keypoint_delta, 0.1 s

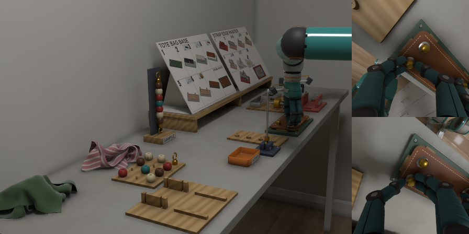R 437 439 1629, 0 100 -1, 7 -1 -100, 20, tips 0 -19 145, 12 17 147, -12 18 146. L 403 438 1482, 0 100 0, -14 0 99, 18, tips 0 18 146, 12 -17 147, -12 -18 146. Base. Camera 484, -1 27 96, 100 3 0

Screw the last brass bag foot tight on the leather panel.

R499499500494500477511500523t500521491i500484494m500484494 L499500500487500484512500515t500495500i500504500m500505500 B500500500
